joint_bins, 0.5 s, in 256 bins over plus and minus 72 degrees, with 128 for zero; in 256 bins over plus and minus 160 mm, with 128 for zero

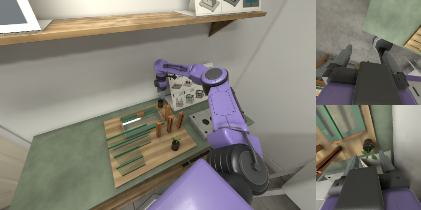R joints 109 48 51 60 -39 -90 -40, 605 -444 155, 0 0 -100, 95 -31 0, 63. L joints 170 79 37 103 -12 -148 82, 400 441 380, 0 0 -100, 0 -100 0, 94. Torso joints 828. Base. Head -37 46. Camera 114 -49 685, 56 -42 -72, -60 -80 0

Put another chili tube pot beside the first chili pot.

119 126 127 126 124 139 122 171 128 128 128 128 128 128 128 255 128 128 128 128 128 128
